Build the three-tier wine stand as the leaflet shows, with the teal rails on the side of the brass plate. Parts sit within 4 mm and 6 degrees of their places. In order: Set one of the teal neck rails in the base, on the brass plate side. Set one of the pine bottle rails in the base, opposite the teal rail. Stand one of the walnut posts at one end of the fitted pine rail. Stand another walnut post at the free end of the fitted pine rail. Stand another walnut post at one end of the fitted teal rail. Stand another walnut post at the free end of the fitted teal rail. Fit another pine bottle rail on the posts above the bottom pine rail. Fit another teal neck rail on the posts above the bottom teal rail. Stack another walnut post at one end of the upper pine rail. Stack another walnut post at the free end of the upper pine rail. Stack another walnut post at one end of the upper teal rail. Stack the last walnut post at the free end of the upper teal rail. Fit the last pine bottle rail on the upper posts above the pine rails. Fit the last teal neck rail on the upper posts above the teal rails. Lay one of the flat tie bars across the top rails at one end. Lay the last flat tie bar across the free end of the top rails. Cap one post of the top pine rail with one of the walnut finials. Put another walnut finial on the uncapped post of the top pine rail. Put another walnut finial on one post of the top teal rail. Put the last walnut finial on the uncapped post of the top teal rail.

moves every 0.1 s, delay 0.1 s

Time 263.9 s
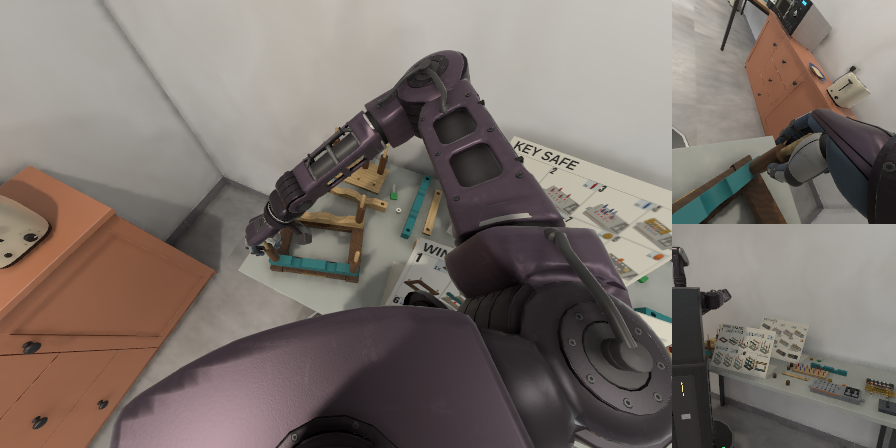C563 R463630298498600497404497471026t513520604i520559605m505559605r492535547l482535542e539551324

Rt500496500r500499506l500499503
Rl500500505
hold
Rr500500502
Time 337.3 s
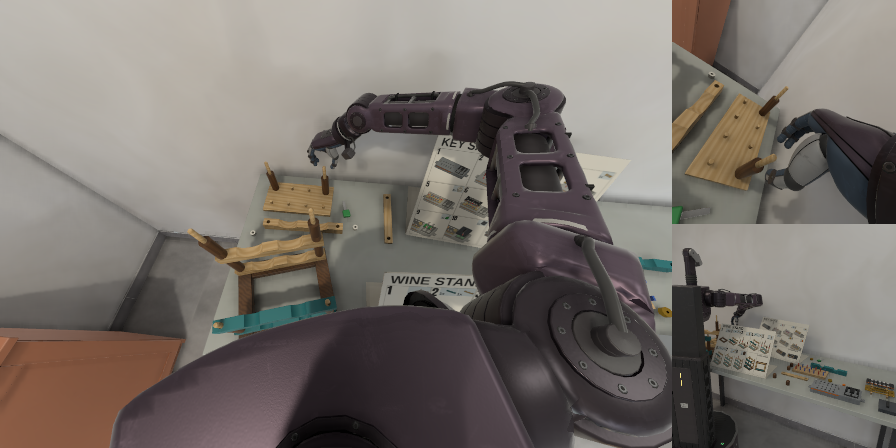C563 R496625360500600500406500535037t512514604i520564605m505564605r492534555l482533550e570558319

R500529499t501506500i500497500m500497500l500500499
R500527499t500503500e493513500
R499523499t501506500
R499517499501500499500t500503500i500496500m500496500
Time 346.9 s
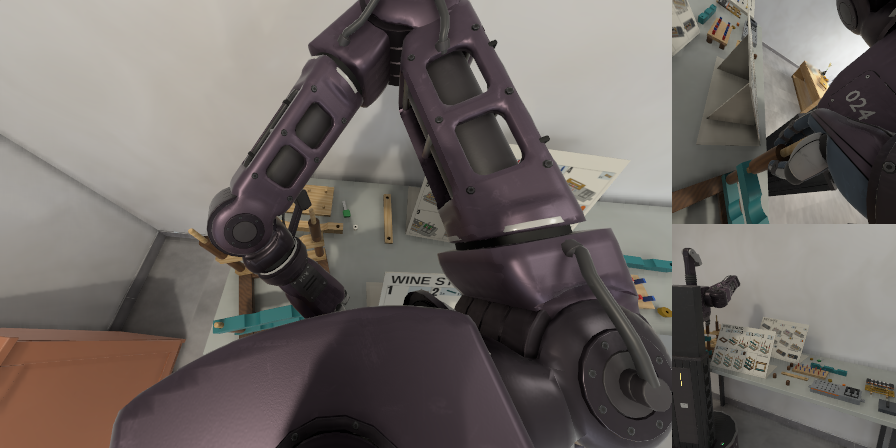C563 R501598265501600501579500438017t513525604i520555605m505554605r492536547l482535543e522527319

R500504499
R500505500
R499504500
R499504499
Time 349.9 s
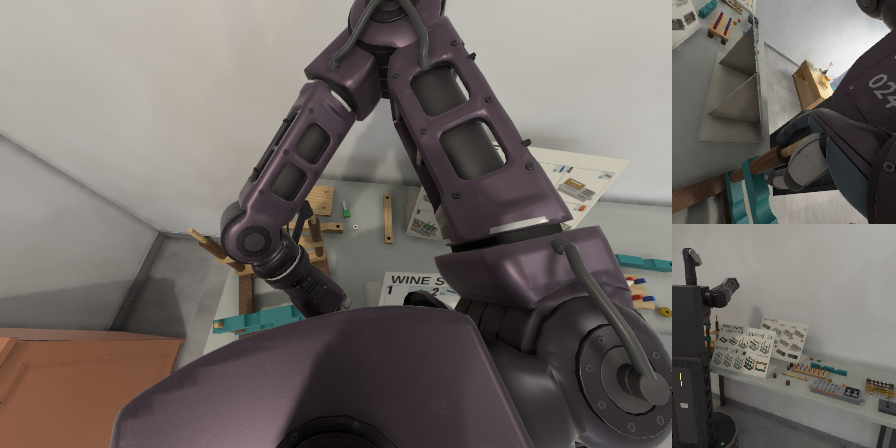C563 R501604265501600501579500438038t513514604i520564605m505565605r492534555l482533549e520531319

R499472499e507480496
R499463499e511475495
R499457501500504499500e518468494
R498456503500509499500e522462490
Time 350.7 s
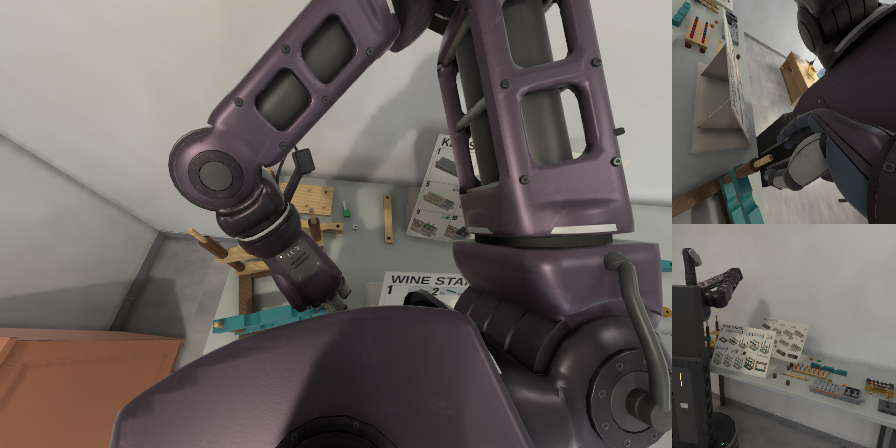C563 R500581267501600501567500426038t513514604i520564605m505565605r492534556l482532550e532513316

R493485512500521500500e523495499
R492486513500521500500e522495498
R492487513500521500500
R491487515500521500500
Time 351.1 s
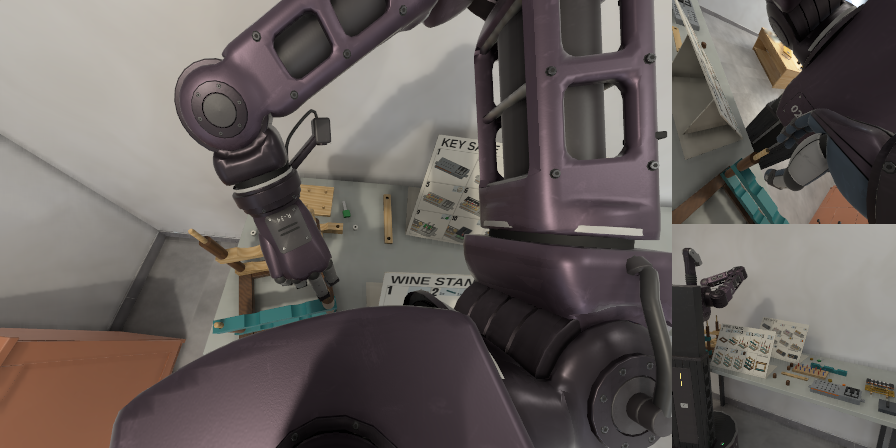C563 R498575272501600501544500410038t513514604i520564605m505565605r492534556l482532550e541511315

R491488516500520500500
R490489518500520500500
R488490519500521500500
R487491521501521500500
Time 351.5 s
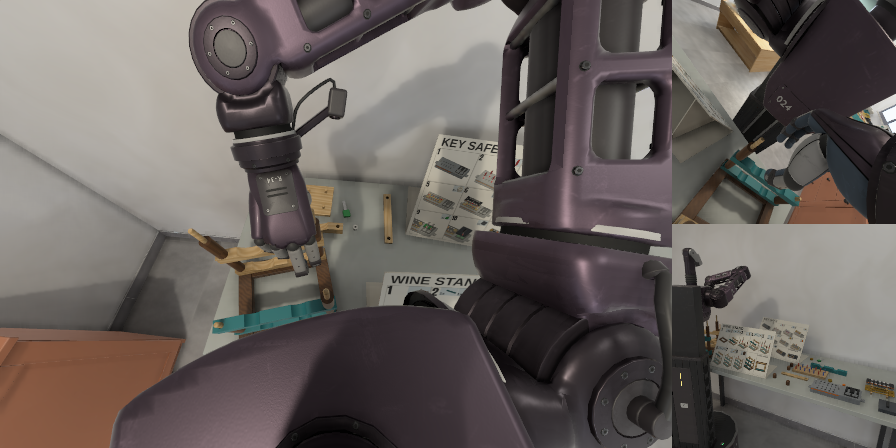C563 R494570278501600500518500402038t513514604i520564605m505565605r492534556l482532550e548510314

R486492523501521500500
R485492526501521500500
R482494530500521500500e503499499
R481496533500521500500e499499500
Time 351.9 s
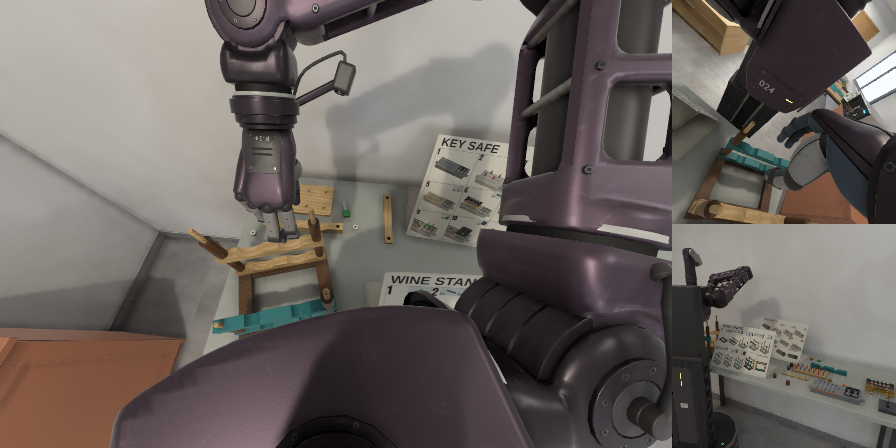C563 R489567287501600500490500400038t513514604i520564605m505565605r492534556l482532550e552511314

R478498537501520500500e495501501
R477500540501521500500e493507505
R475504543501520500500e489511507
R474507546501521501500e488517510
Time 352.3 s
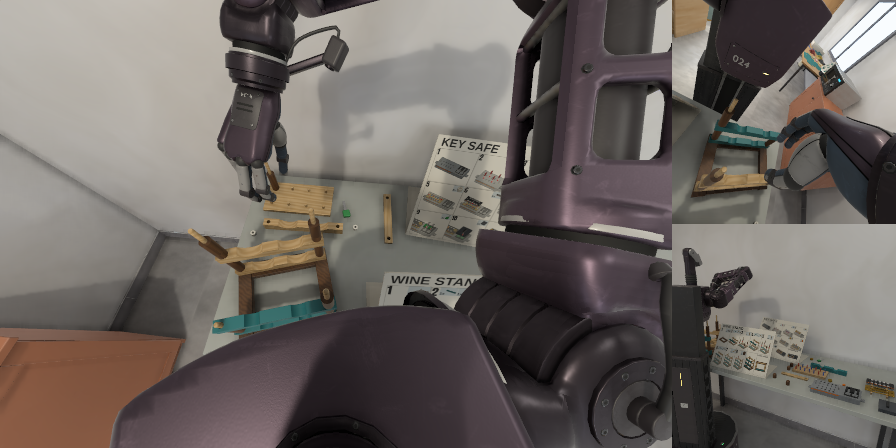C563 R482566301501600499463500407038t513514604i520564605m505565605r492534556l482532550e551511315

R474511547501521501500e485521511
R475512545501520500500e485519509
R483509530501513500500e487512506
Re494504502
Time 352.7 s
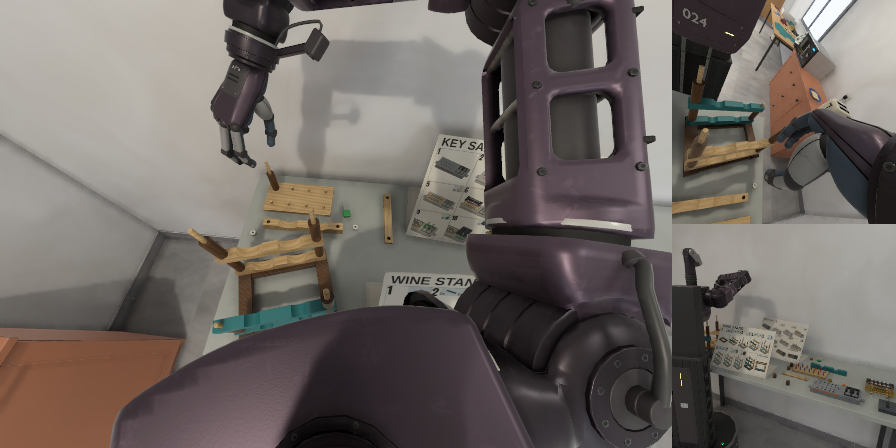C563 R472569319501600499439500420038t513514604i520564605m505565605r492534556l482532550e545518318

R498501500
hold
hold
hold
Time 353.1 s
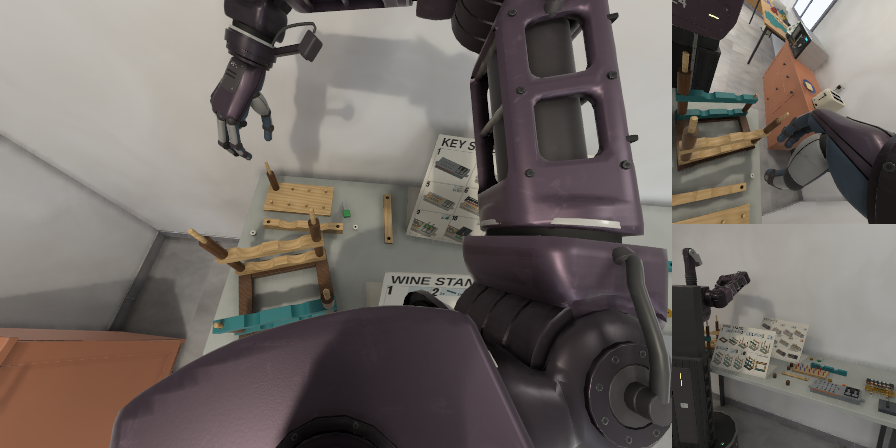C563 R470570323501600500436500424038t513514604i520564605m505565605r492534556l482532550e544520319

hold
R498500498
hold
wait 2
R491507515500508500500e494512505
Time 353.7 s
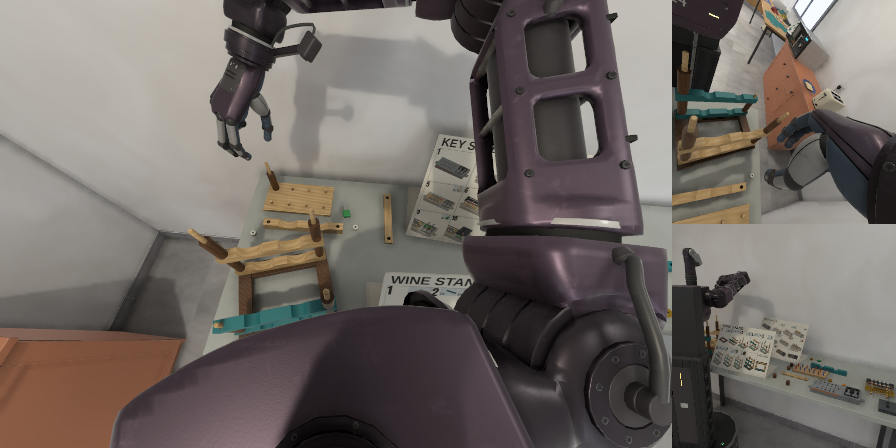C563 R470570323501600500436500423038t513514604i520564605m505565605r492534556l482532550e544520319

R483515531500516500500
R479522540500521500500
R480524538501521500500e486523506
R482525534501521500500e487525506
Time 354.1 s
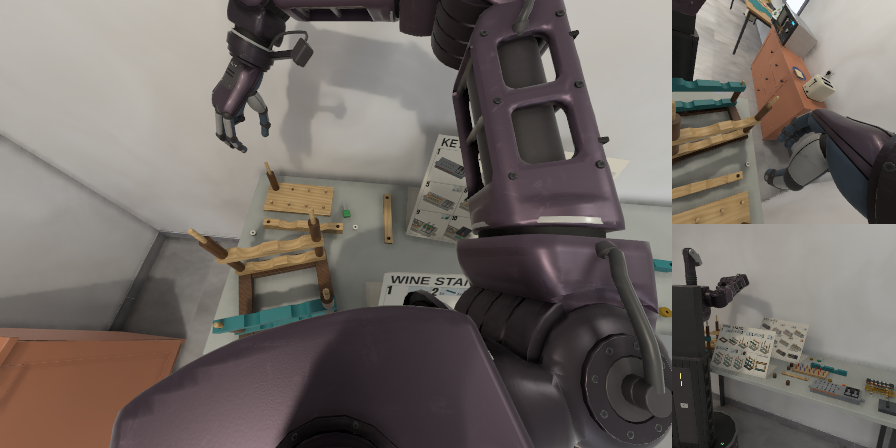C563 R465575332501600499424500435038t513514604i520564605m505565605r492534556l482532550e540525321

R484525530501521500500e490526505
R487526527501521501500
R488527525501521501500
R490528523501521500500
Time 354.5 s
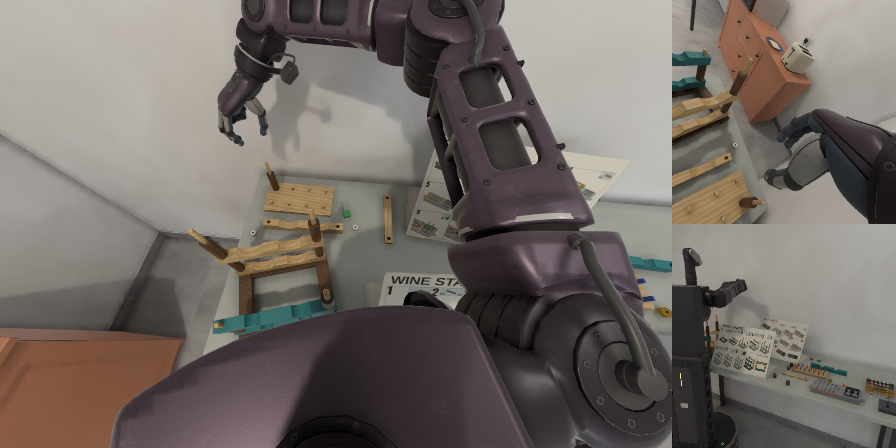C563 R459585344501600500409500458038t513514604i520564605m505565605r492534556l482532550e535535323

R490528521501521500500
R491528519501521500500
R492529518501522500500
R493530517501522500500
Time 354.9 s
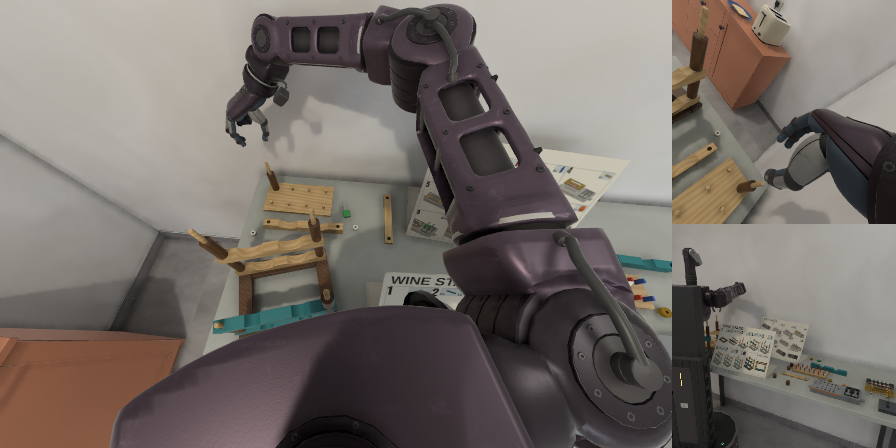C563 R456596353501600500401501484038t513514604i520564605m505565605r492534556l482532550e532540323

R493530516501521501500
R494531515501521501500
R494532514501521500500
R496530511501519500500
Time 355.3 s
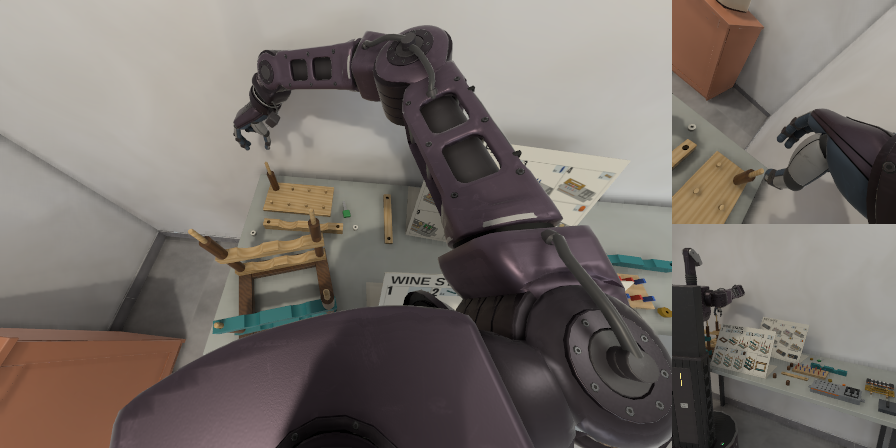C563 R453607360500600500401500512038t513514604i520564605m505565605r492534556l482532550e529545323

R496527509501516500500
R498524506500511500500
R498520503500506500500e495517498
R499514500
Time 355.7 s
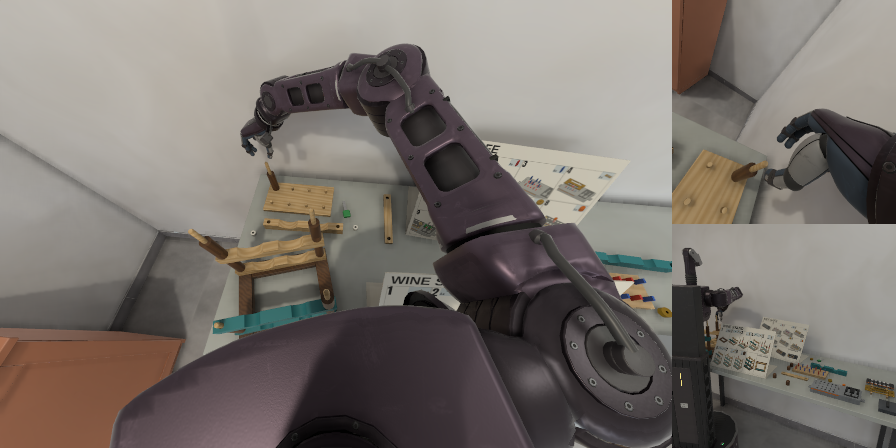C563 R452618364500600500406500533038t513514604i520564605m505565605r492534556l482532550e525549322

R500508499
R500504499
hold
hold
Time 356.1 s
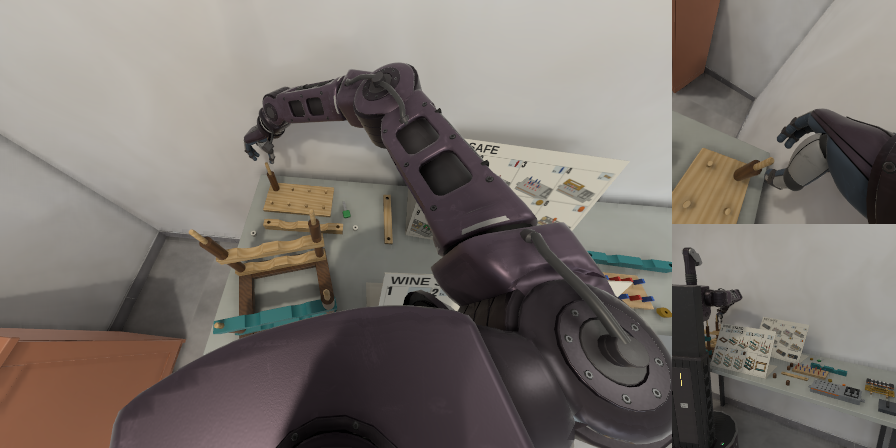C563 R452623364500600500406500535038t513514604i520564605m505565605r492534556l482532550e524554322

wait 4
R500499498
hold
hold
R500499499
hold
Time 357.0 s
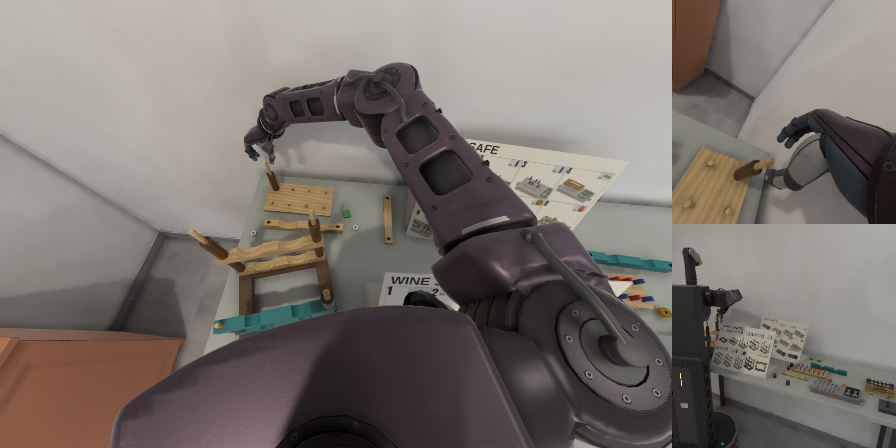C563 R452623364500600500406500535038t513514604i520564605m505565605r492534556l482532550e524554322

hold
R500506499
R501513499
R501523499
R501528499t500501500
R500530499t500506500i499497500m500498500r500500499l500500499
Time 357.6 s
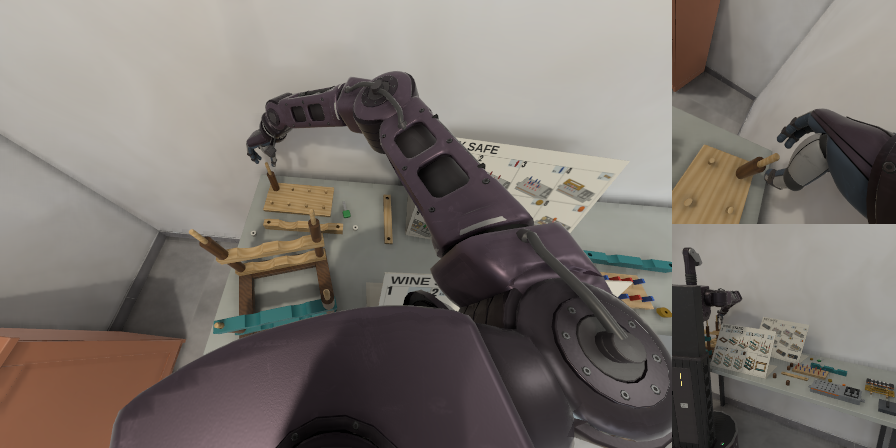C563 R453627364500600500406500535038t513514604i520564605m505565605r492534556l482532550e524557322

R499527499t500503500i500497500m501497500r500501500l500501500
R499522499t500505500i500497500r500500499
R500517498i500496500m500496500r500500501
R500511498t500509500i500495500m500490500
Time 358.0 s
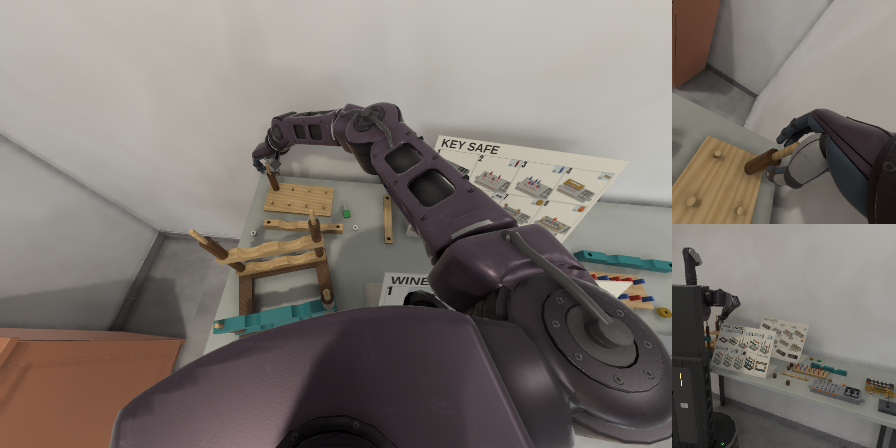C563 R453638364500600500406500535031t513518604i520561605m506562605r492534555l482533550e521567319

R500507499t500503500i500495500m500493500l500499500
Rt500503500i500495500m500495500
Rt499498500i500495500m500501500
Rt500507498i500498499m500498499r500500499l500500499
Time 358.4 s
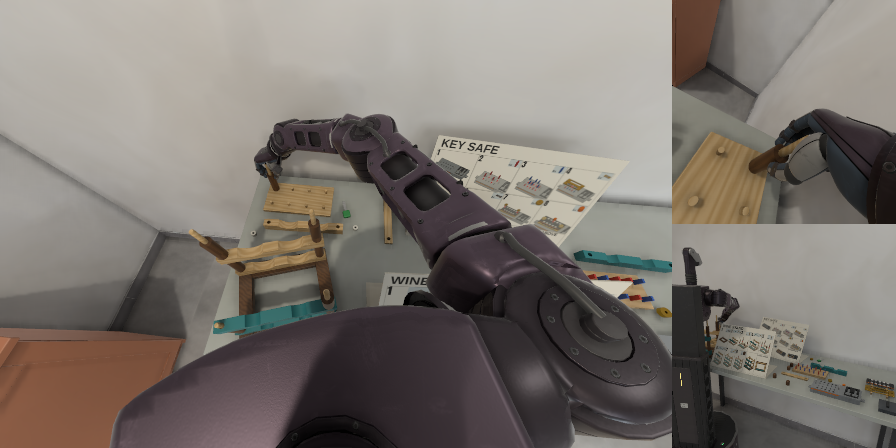C563 R453641364500600500406500535020t513523604i520556605m505555605r492534556l482533550e520570318

Rt501515495i499496498m500494497r500500497l500500498
Rt502515496l501500498
Rt502512497i499494499r500500497l501500498
Rm499494498l501501498
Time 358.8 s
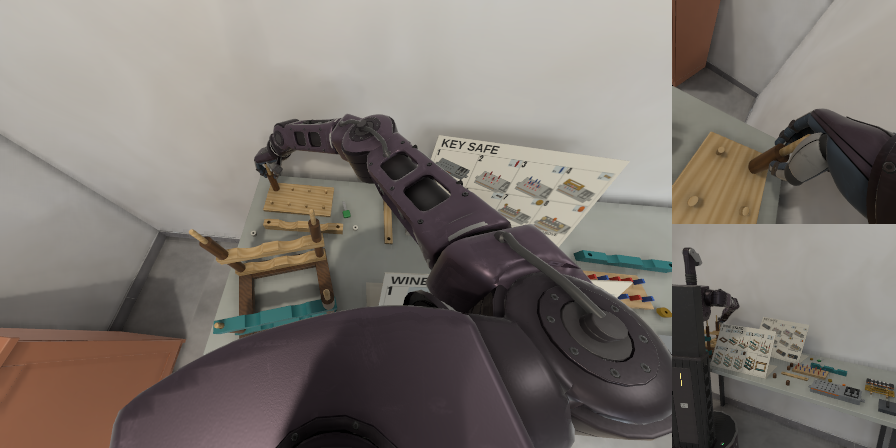C563 R453641364500600500406500535018t513525604i520556605m506554604r492534554l482533548e520570318

Rt501511497r500500498
Ri499494498r500500498l500500498
hold
Rr500500498l500500498
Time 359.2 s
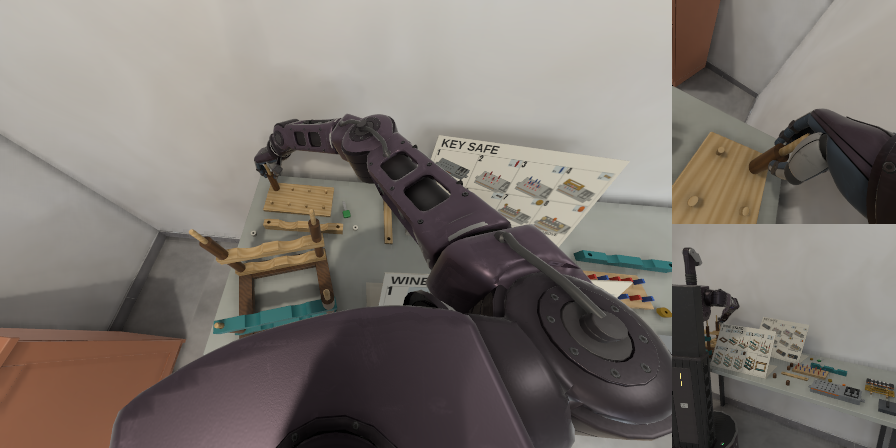C563 R453641364500600500406500535017t513525604i520555605m505554604r492534551l483533546e520570318

R499496499
R499490499t501512496i499493498r500501498l500501498
R499479497500499500500t501513496m500494498
R500468493500497500500
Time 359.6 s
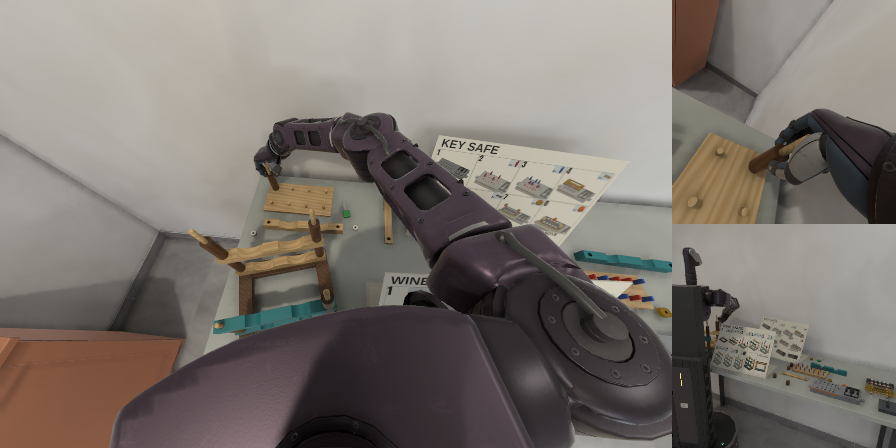C563 R453640364500600500406500535017t513525604i520555605m505554604r492534549l482533544e521568318

R499460483500493500500r499501499l500501499
R499456471500487500500t501515495i499492497m500493497
R498457460500482500500t501517494i499491497m500492497
R498459455500479500500r500501499
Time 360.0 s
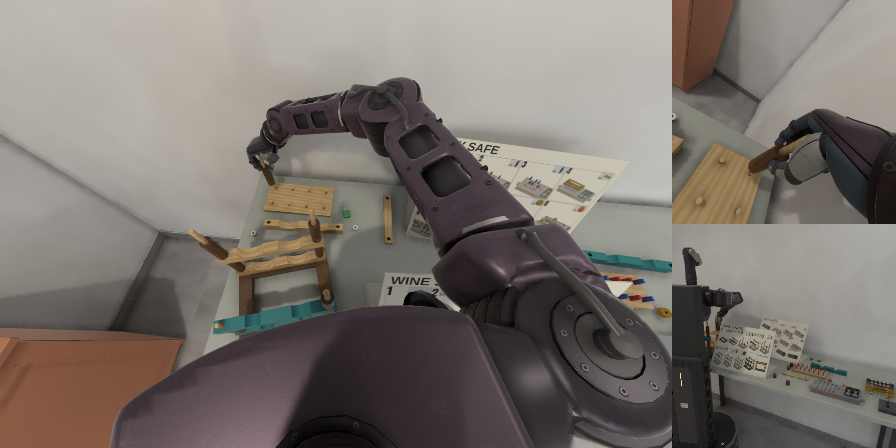C563 R452627359500600500404500527017t513525604i520555605m505554605r491535548l482535543e527556322

R498462451499479500500
R499464451499480499500t501517495i498491498e513472500
R499465449499480499500e508473499
R499466448499480499500e508473497
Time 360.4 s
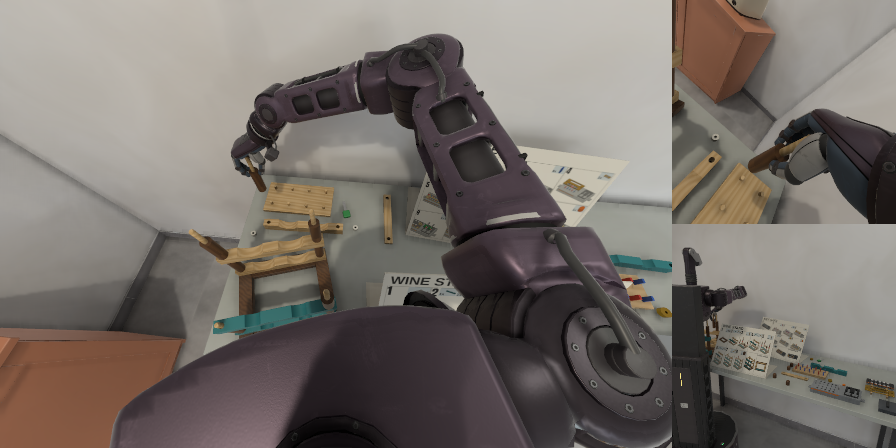C563 R452612342500600501400500501017t513525604i520555605m505554605r492536547l482535543e534544324

R499467447499481500500
R500469446499483500500
R500471446499484500500
R500472445500484500500e499479495
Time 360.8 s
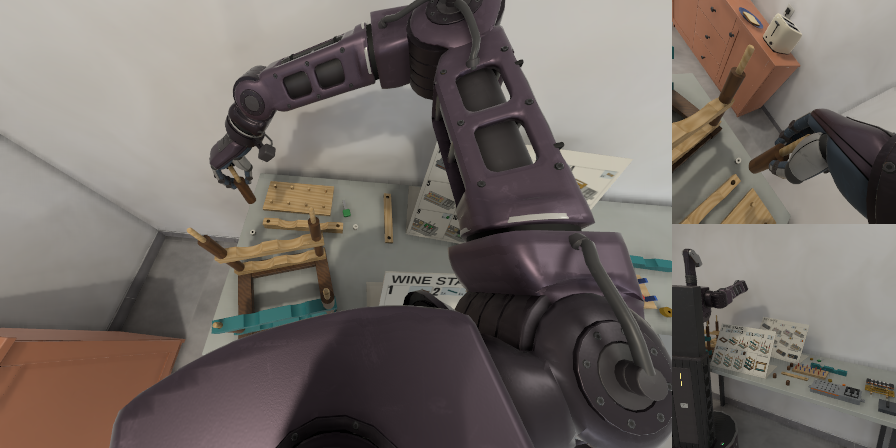C563 R452598322500600501403500477017t513525604i520555605m505554605r492536547l482535543e537533323

R500474444500485500500e495476493
R499476443499485499500
R499479441499485499500
R498482441499485500500
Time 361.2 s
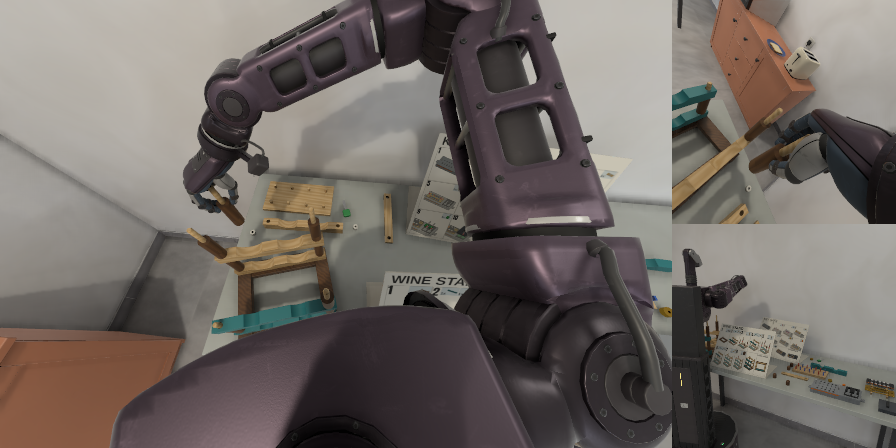C563 R453588302500600501409501458017t513525604i520555605m505554605r492536547l482535543e536525320

R497487441500485500500e480484491
R495492440499484500500e473487490
R493499440500483500500
R491506440499483500500
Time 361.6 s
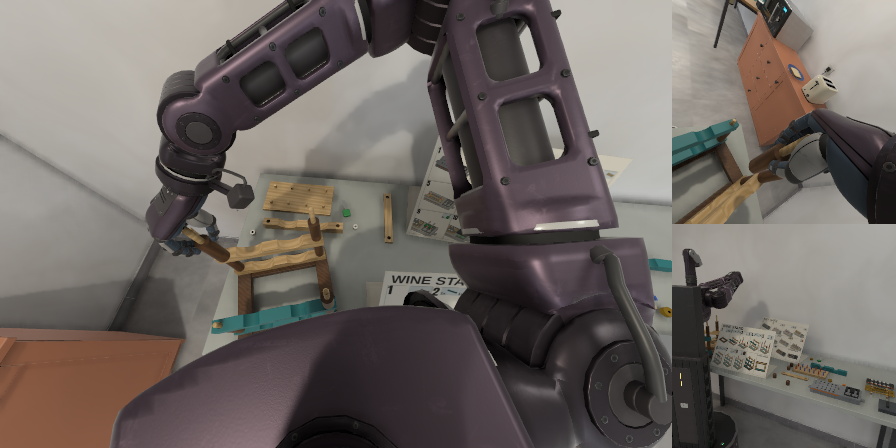C563 R452583280500600501419501441017t513525604i520555605m505554605r492536547l482535543e528519317

R490512446500484500500e461512492
R491516453499486499500e464524496
R492517467500490500500e472531500
R495518480499494500500e482531503
